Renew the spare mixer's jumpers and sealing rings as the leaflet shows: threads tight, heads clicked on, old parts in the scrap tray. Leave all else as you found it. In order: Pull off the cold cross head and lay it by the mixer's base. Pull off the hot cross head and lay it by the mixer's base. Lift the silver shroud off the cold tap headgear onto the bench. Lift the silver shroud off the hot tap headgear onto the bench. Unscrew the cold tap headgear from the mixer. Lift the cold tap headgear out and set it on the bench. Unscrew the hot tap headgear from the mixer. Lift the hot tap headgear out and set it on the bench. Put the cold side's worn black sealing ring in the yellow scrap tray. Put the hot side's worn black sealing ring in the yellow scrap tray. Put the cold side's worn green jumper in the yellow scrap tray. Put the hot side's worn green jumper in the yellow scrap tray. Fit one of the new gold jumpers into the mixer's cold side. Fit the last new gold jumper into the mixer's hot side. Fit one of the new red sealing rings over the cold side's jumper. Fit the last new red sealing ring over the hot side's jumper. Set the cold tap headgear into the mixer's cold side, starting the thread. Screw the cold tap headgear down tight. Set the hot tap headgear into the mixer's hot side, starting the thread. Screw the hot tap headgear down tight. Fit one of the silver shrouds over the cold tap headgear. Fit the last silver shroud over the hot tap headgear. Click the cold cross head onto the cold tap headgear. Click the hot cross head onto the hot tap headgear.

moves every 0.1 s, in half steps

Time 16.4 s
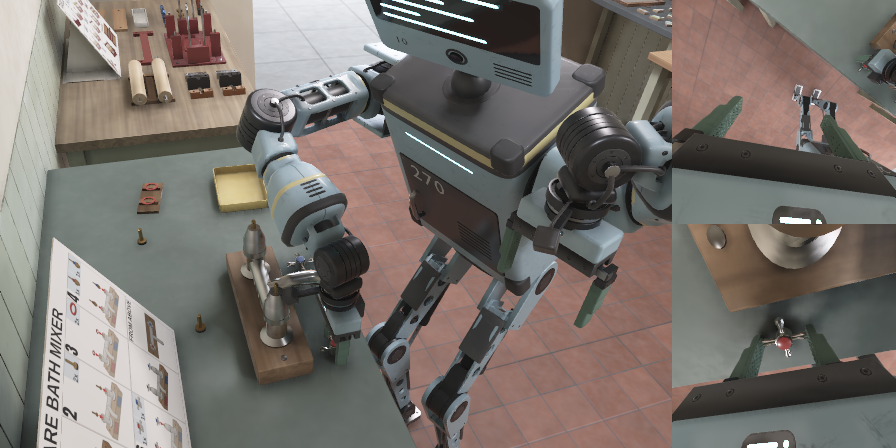C537 R515708425500600500469500595058e480624488 L578625382500600500439500579110e654582386

R500500500500502500518
hold
hold
hold
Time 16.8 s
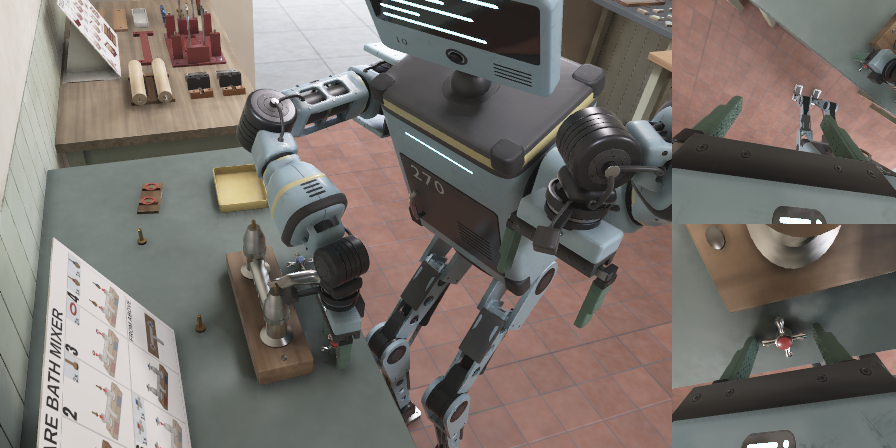C537 R515708425500600500470500595076e480624488 L578625382500600500439500579110e654582386

R499496501500500500495
R499468501
R499436501500502500495
R491412511500510500500
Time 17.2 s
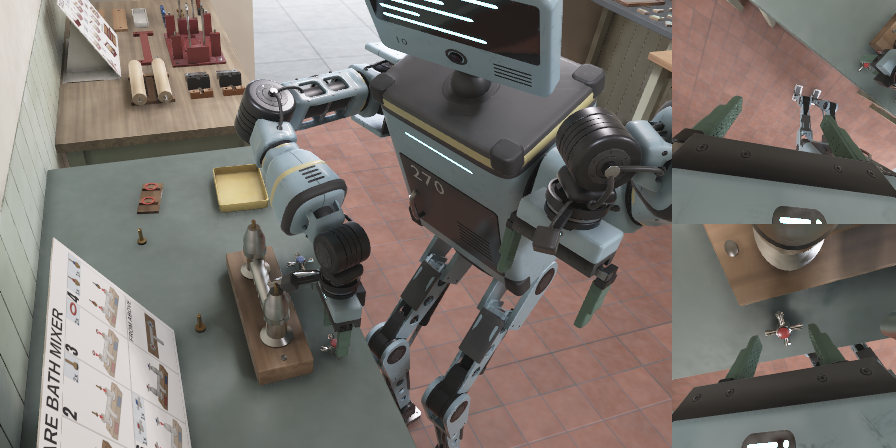C537 R514698425500600500472500596066e479620489 L578625382500600500439500579110e654582386

R479404524501518499495
R461412543501524499500
R444428558501528501500e463448570
R437440564501532501500e465452582
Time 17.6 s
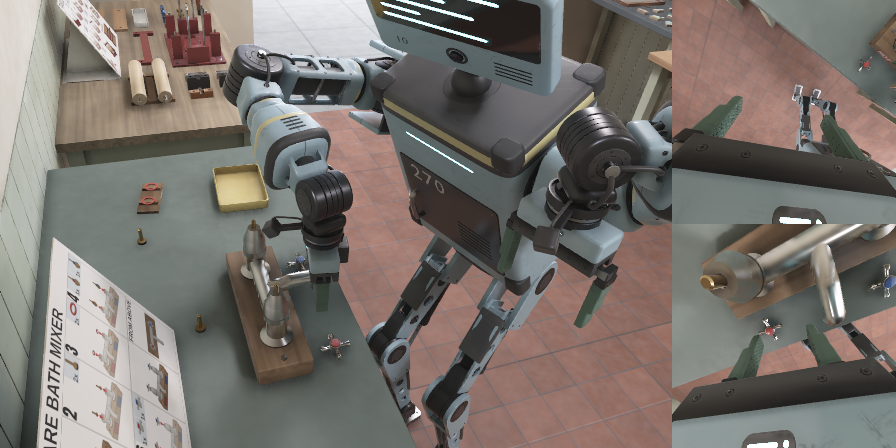C537 R504680436500600499491500600061e473609501 L578625382500600500439500579110e654582386

R434446570500534500500e465462590
R432450571501534499500e469470592
R431444570500536500497
R432448571501536501497
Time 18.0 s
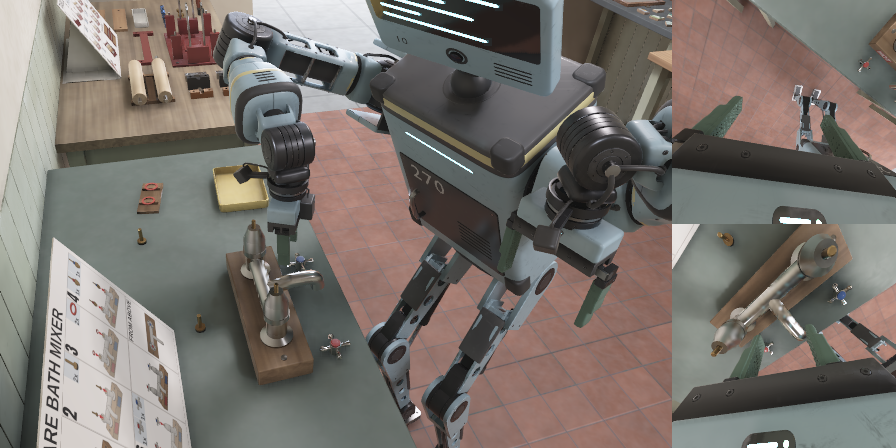C537 R489668451500600499518501598058e466601521 L578625382500600500439500579110e654582386

R432452571503534500500
R429462571501534499500
R434482567500530500500e492498582
R456528544501524501500e493512546
